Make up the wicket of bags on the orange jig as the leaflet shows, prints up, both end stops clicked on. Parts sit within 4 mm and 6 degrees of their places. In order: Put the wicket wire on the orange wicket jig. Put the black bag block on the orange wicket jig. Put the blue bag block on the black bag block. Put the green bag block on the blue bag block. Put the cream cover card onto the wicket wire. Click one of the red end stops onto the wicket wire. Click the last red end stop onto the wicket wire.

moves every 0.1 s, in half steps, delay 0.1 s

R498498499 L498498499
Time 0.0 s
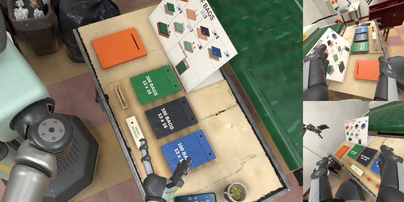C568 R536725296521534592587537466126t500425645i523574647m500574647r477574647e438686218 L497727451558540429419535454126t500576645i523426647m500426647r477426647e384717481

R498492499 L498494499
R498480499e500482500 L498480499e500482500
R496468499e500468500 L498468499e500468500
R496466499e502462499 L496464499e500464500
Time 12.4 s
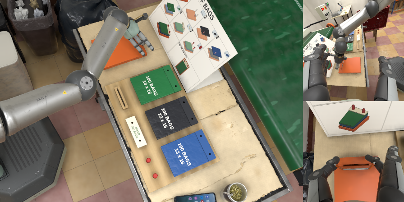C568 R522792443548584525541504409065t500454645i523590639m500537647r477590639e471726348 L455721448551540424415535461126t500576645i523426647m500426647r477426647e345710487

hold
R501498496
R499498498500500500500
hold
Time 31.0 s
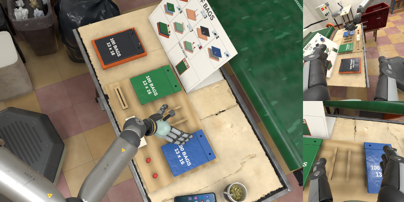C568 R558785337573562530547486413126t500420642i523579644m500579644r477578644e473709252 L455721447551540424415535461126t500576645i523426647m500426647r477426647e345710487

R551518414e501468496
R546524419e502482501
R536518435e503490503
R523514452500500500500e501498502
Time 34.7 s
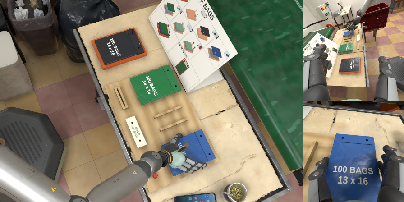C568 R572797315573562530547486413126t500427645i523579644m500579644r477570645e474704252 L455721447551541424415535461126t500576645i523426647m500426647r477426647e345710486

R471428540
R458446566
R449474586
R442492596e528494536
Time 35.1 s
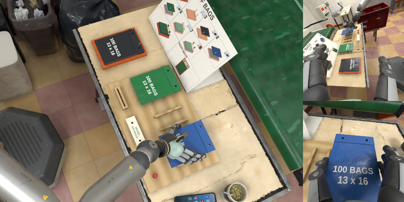C568 R567784323573562530547486413126t500427645i523579644m500579644r477570645e471701249 L455720447551541424415535461126t500576645i523426647m500426647r477426647e345710487

R442496596e531494547
R442496594e534496552
R440494594e535498557
R440494596e534498569
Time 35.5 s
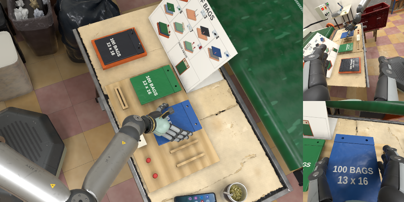C568 R555783344573562530547486413126t500427644i523579644m500579644r477570645e477700257 L455721447551541424415535461126t500576645i523426647m500426647r477426647e345710487

R443496593500498500500e535498571
R443496593e531498578
R440496594
R441498592
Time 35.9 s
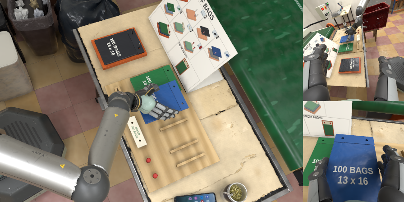C568 R542782365573561531548486413126t500427644i523579644m500579644r477569645e484699272 L455721447551540424415535461126t500576645i523426647m500426647r477426647e345710487

R443496593
R442496594
R440496594
R441496592
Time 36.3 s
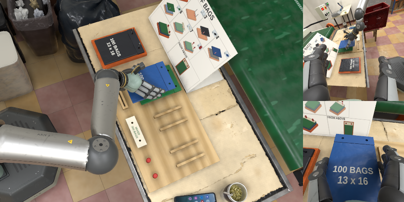C568 R529782386573561531548486413126t500427644i523579644m500579644r477569645e489702293 L455721447551541424415535461126t500576645i523426647m500426647r477426647e345710486

R443496591
R443496593
R441496592
R441496590
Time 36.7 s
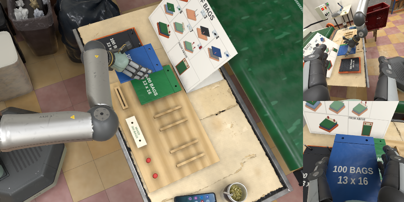C568 R517782407573561531548486414126t500427644i523579644m500579644r477569645e488708316 L455721447551540424415535461126t500576645i523426647m500426647r477426647e345710487

R443496591
R448498581
R456502567
R470510542
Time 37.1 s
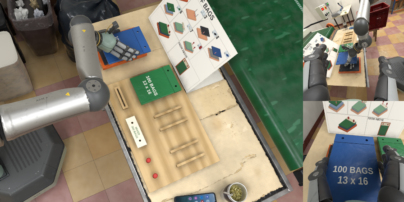C568 R504782427573562531548486413126t500427644i523579644m500579644r477569645e480712338 L455721448551540424415535461126t500576645i523426647m500426647r477426647e345710487

R484514523
R494508507
hold
hold
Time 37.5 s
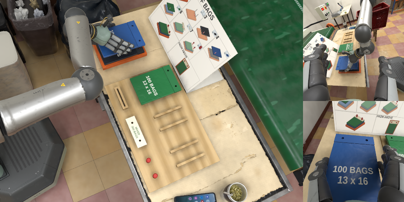C568 R500784434573561531548486413126t500427644i523579644m500579644r477569645e476714345 L455721448551540424415535461126t500576645i523426647m500426647r477426647e345710486

hold
hold
hold
R500498494
hold
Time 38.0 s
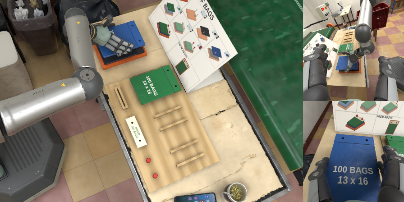C568 R500784434573561531548486413126t500427644i523579644m500579644r477569645e476714345 L455721448551540424415535461126t500576645i523426647m500426647r477426647e345710487

hold
hold
R499500498
R499502496501500498500
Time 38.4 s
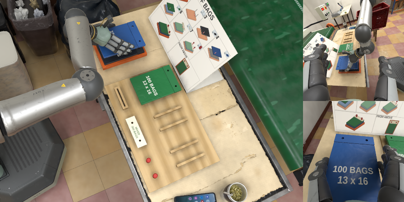C568 R500785433573561531548486413126t500427644i523579644m500579644r477569645e477714344 L455721448551540424415535461126t500576645i523426647m500426647r477426647e345710487

R499504496
R499504496502500499500
R499504498
R499506498
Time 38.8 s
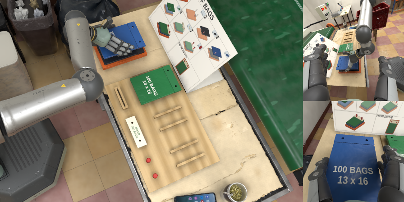C568 R500786433573560531548486413126t500427644i523579644m500579644r477569645e477715344 L455721448551540424415535461126t500576645i523426647m500426647r477426647e345710487

R499508498
R499508496
R499510496
R499514498
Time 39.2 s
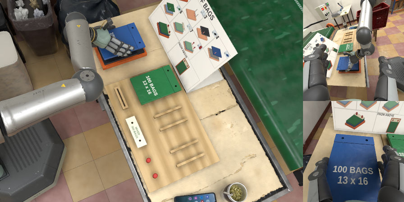C568 R500788433573560531548486413126t500427644i523579644m500579644r477569645e476716344 L455721448551540424415535461126t500576645i523426647m500426647r477426647e345710487

R499520498
R499522496
R499522496
R499518498
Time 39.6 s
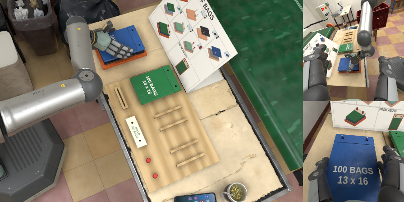C568 R501793433573560531548487413126t500427644i523579644m500579644r477569645e476717344 L455721448551540424415535461126t500576645i523426647m500426647r477426647e345710486

R499514498
R499508498
hold
hold
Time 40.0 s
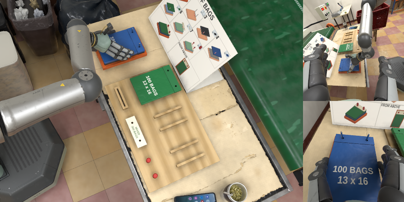C568 R501796433573560531548487413126t500427644i523579644m500579644r477569645e475718345 L455721448551540424415535461126t500576645i523426647m500426647r477426647e345710487

hold
Rt500502501r500496501
Rt500501500r500500501
Rt500499500i500501500m500501500r500501500
R499494496i500501499m500501499
R499478496t500498500i500502499m500502499r500501500
R499460496i500502498
R508440486t500495498i500505497m500505497r500505500
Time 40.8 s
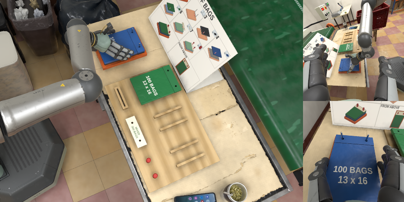C568 R500794433573560532548487413126t500426644i523579644m500580644r477571645e476717345 L455721448551540424415535461126t500576645i523426647m500426647r477426647e345710486

R522434473t500495498i500503498m500503498r500506500
R542456451m500501499r500506499
R557482432499502502500i500499501m500498501r500503499
R564496422i500498502m500497502
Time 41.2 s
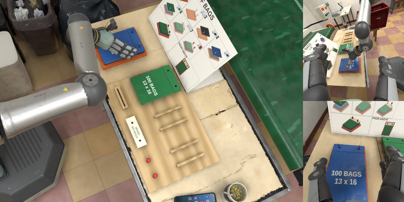C568 R507783425573560531548487413126t500421642i523583641m500583642r477578644e482711334 L455721448551540424415535461126t500576645i523426647m500426647r477426647e345710486

R566496422499500502500i500497502m500497502
R563498424i500497502m500497502
R563498424498500501500i500497501m500498501r500499500
R563506424497500503500i500498501
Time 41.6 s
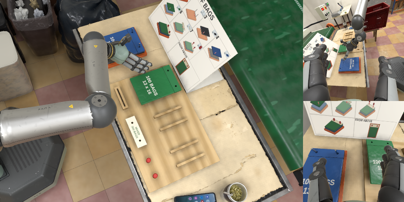C568 R522783408573562530548486413126t500420642i523580643m500580644r477579644e488705315 L455721447551540424415535461126t500576645i523426647m500426647r477426647e345710487

R563512425
R559520431499500502500
R554526438
R539526452
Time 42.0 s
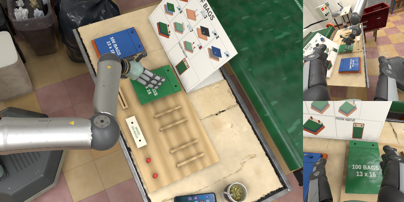C568 R535787393571563529548486413126t500420642i523579644m500579644r477578644e489703301 L455721447551540424415535461126t500576645i523426647m500426647r477426647e345710487

R527522468501500502500
R513510483
hold
hold
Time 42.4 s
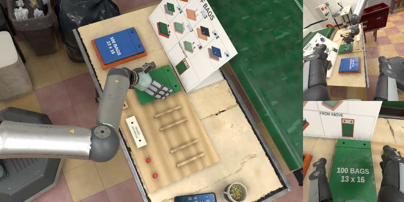C568 R541791388571564530548487413126t500420642i523579644m500579644r477578644e489703298 L455721447551540424415535461126t500576645i523426647m500426647r477426647e345710486

R498498499
hold
hold
R498500499
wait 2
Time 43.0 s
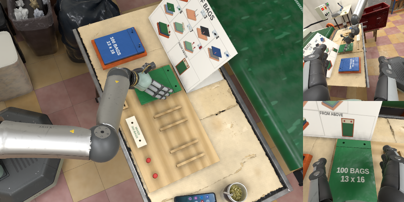C568 R540791388571564530548487413126t500420642i523579644m500579644r477578644e489703298 L455721447551540424415535461126t500576645i523426647m500426647r477426647e345710487

hold
R499516498
R499534498
R498534499
R500524500499498498500
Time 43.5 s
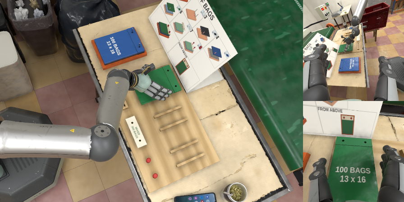C568 R540796388571564529548487413126t500420642i523579644m500579644r477578644e489706299 L455721447551540424415535461126t500576645i523426647m500426647r477426647e345710487

R499514498
R499504498500500500500
hold
hold
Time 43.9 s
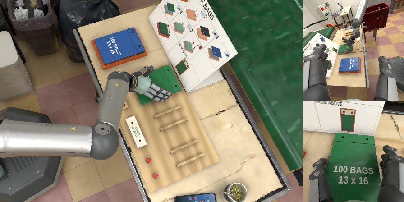C568 R540798388571564529548486414126t500420642i523579644m500579644r477578644e489707300 L455721447551540424415535461126t500576645i523426647m500426647r477426647e345710487

Rt500502500r500492502
Rt500505502
Rt500508504r500492502
Rt500509504r500493501
Rr500491502
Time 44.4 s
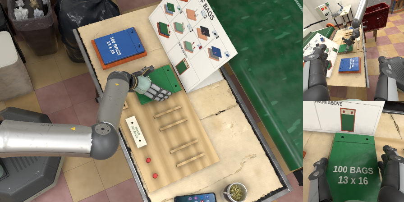C568 R540798388571564529548486414126t500423644i523579644m500579644r477571646e489707300 L455721447551540424415535461126t500576645i523426647m500426647r477426647e345710487

Rr500490502
Rt500503501r500487503
Rt500502500
hold
Rt500504501
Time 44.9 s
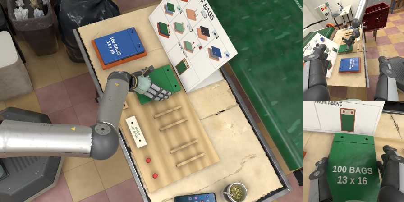C568 R541798388571564529548486414126t500425644i523579644m500579644r477568646e489707300 L455721447551540424415535461126t500576645i523426647m500426647r477426647e345710487

Rt500505502
hold
R499494498
R499480498
R498460501
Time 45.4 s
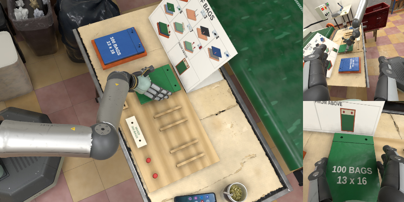C568 R540798388571564529548486414126t500424644i523579644m500579644r477567646e489707300 L455721447551540424415535461126t500576645i523426647m500426647r477426647e345710487

R486438513
R471428525
R452444548
R439472567
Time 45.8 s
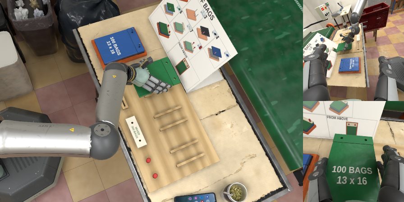C568 R537785392571564530548487414126t500424644i523579644m500579644r477567646e489702299 L455721447551540424415535461126t500576645i523426647m500426647r477426647e345710487

R432488577
R430492579
R428496576
R428494576
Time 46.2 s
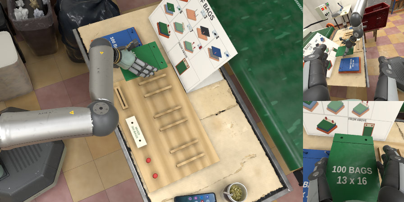C568 R520783411571564530548486414126t500424644i523579644m500579644r477567646e487706320 L455721448551540424415535461126t500576645i523426647m500426647r477426647e345710487

R429494574
R431494573
R440498565
R451502553
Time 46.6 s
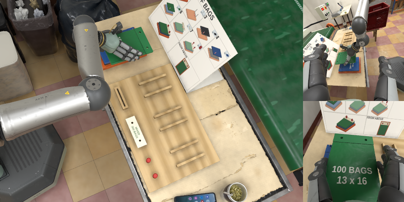C568 R507782426571564530548486414126t500424644i523579644m500579644r477567646e482709335 L455721448551540424415535461126t500576645i523426647m500426647r477426647e345710487

R467508533
R481514516
R491508504500500500500
hold
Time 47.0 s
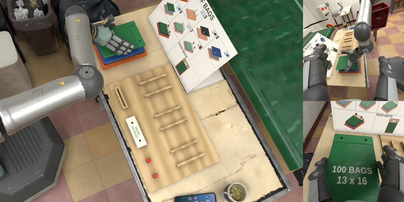C568 R500785433571564529548486413126t500424644i523579644m500579644r477567646e476712346 L455721447551540424415535461126t500576645i523426647m500426647r477426647e345710486

hold
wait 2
R501498498
R501500498501500498500
R499502498501500496500
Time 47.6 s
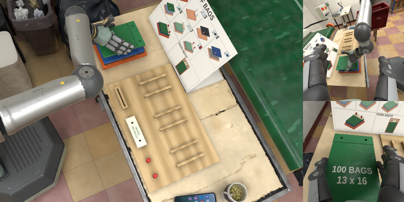C568 R501785433571564529548486413126t500424644i523579644m500579644r477567646e476712345 L455721448551540424415535461126t500576645i523426647m500426647r477426647e345710487

R497502497501500496500
R497502497501500496500
R499504496
R499508496502500499500
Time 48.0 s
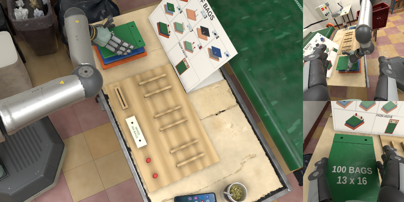C568 R500786433573562530548485413126t500424644i523579644m500579644r477567646e476712346 L455721448551540424415535461126t500576645i523426647m500426647r477426647e345710487

R499508498
R499508498
R499508498
R499512496
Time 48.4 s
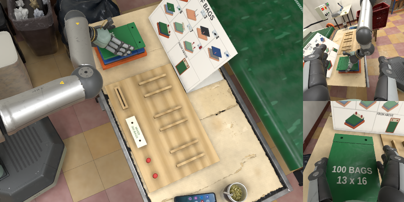C568 R501788433573561530548486413126t500424644i523579644m500579644r477567646e476713346 L455721448551540424415535461126t500576645i523426647m500426647r477426647e345710487

R499516496
R499520496
R499518498
R499512498
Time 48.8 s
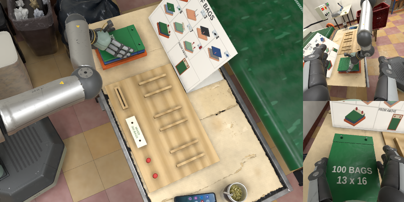C568 R501792432573561530548486413126t500424644i523579644m500579644r477567646e475715346 L455721448551540424415535461126t500576645i523426647m500426647r477426647e345710487

R499506496
hold
hold
hold
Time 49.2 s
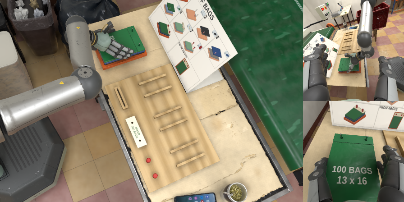C568 R501794432573561530548486413126t500424644i523579644m500579644r477567646e475716346 L455721448551540424415535461126t500576645i523426647m500426647r477426647e345710487

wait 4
Rt500503501r500495501
Rt500499500r500500501
Ri500501500m500501500r500501500
R499494496t500499500i500501499m500501499
R499478496t500499500i500502499m500502499r500501500
R500460494t500499500
R503450472t500496498i500504497m500504497r500505500
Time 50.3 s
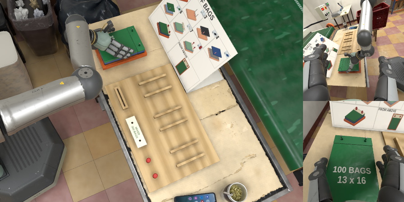C568 R501791432573561530548486413126t500422643i523580643m500580644r477569646e476715346 L455721448551540424415535461126t500576645i523426647m500426647r477426647e345710486

R508452444i500502498m500502498r500507499
R515470417499500502500t500498499i500501499m500501499r500508498
R519490404i500499501m500499501e533496420
R519498397499502502500i500498502m500497502e533502412
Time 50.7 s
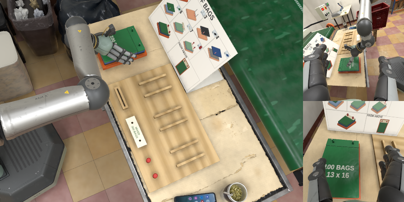C568 R503783419573562530548486414126t500419642i523582642m500582642r477577645e481711336 L455721448551540424415535461126t500576645i523426647m500426647r477426647e345710486

R518500399499502504500i500497502
R519500397i500497502
R519500397498500501500i500498501m500498501
R516500399
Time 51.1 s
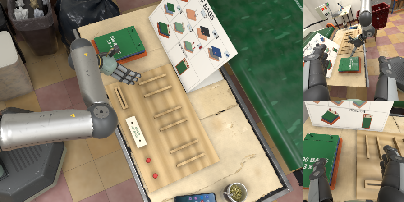C568 R507783397572563530548486413126t500419642i523579644m500580643r477578644e488710315 L455721448551540424415535461126t500576645i523426647m500426647r477426647e345710487

R519498397499500502500
R518498399499500504500
R519500397
R516504399499500502500
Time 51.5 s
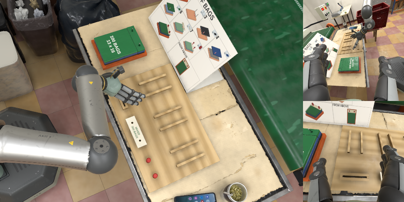C568 R512783375570565529548486414126t500419642i523579644m500578644r477578644e488706291 L455721447551540424415535461126t500576645i523426647m500426647r477426647e345710487

R518506399499500502500
R518510401
R517516403499500502500
R516522409
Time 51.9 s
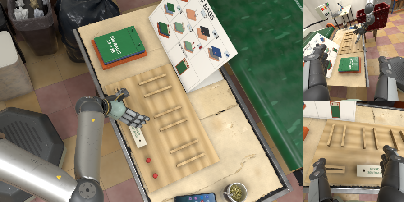C568 R516786350569566528548486413126t500419642i523579644m500578644r477578644e477703257 L455721447551540424415535461126t500576645i523426647m500426647r477426647e345710487

R515524417
R511520435499498502500
R508516454
R504508478
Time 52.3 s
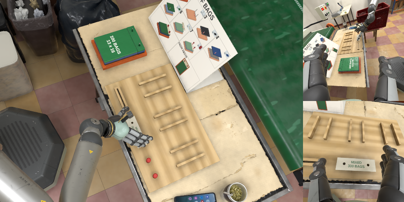C568 R519791337568567528549487414126t500419642i523579644m500578644r477578644e468704245 L455720447551541424415535461126t500576645i523426647m500426647r477426647e345710486

R500502494
hold
R498498499
R498500499
R498516499
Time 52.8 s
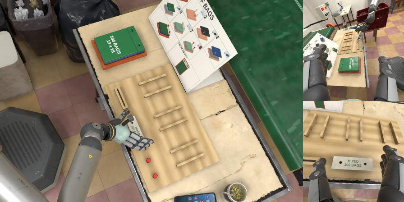C568 R519792335568567528549487414126t500419642i523579644m500578644r477578644e466704243 L455721447551540424415535461126t500576645i523426647m500426647r477426647e345710487

R500532500
R500532500
R500524500
R498512499
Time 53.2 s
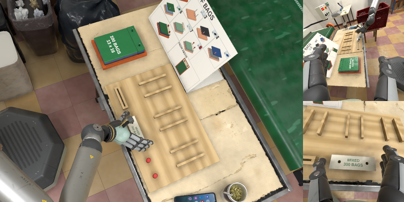C568 R520797335568567528549487414126t500419642i523579644m500578644r477578644e468706245 L455721447551541424415535461126t500576645i523426647m500426647r477426647e345710486

hold
hold
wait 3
R498500499
R498500501
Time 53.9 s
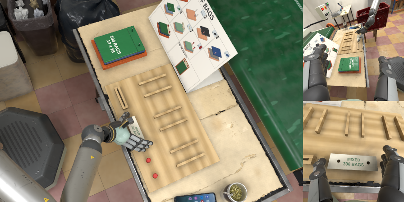C568 R520799335568567528549487414126t500419642i523579644m500578644r477578644e468706245 L455721447551540424415535461126t500576645i523426647m500426647r477426647e345710486

hold
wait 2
Rt500503501r500494501
hold
Rt500506503r500494501
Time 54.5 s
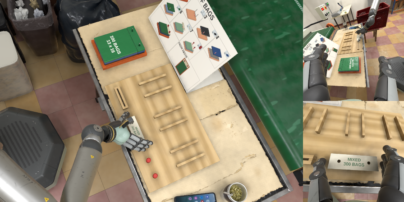C568 R520799335568567528549487414126t500420642i523579644m500578644r477577645e469707246 L455721447551540424415535461126t500576645i523426647m500426647r477426647e345710487

Rt500507503r500493501
Rr500493501
Rr500495501
Rt500502500r500493501
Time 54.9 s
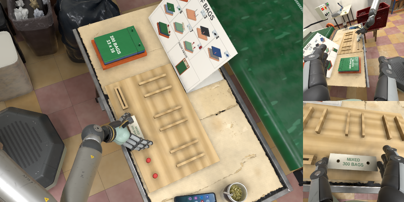C568 R520799335568567528549487414126t500426645i523579644m500578644r477569646e469707246 L455721447551540424415535461126t500576645i523426647m500426647r477426647e345710486

Rt500501499r500490502
Rt500500499r500488502
Rt500503500r500487503
Rt500505501r500487503
Rr500488503
